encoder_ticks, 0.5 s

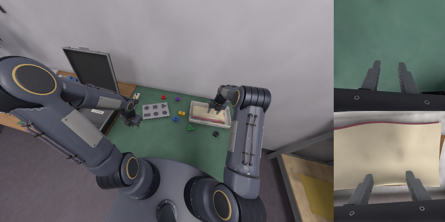R joints -11 64 -25 65 3 52 -6, 609 -208 869, 0 0 -100, 6 -100 0, 56. L joints 17 14 3 130 -35 36 5, 319 291 949, 0 -1 -100, -15 -99 0, 30. Torso joints 573. Base. Head 14 54. Camera 44 18 1577, 56 14 -81, 24 -97 0
1925,2777,1766,2792,2078,2644,1981,56,2245,2203,2079,3528,1650,2456,2106,30,573,0,0,2048,2206,2666

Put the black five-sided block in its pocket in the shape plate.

1939,2826,1769,2775,2087,2612,2005,56,2298,2172,2037,3539,1664,2443,2094,30,573,0,0,2048,2207,2665
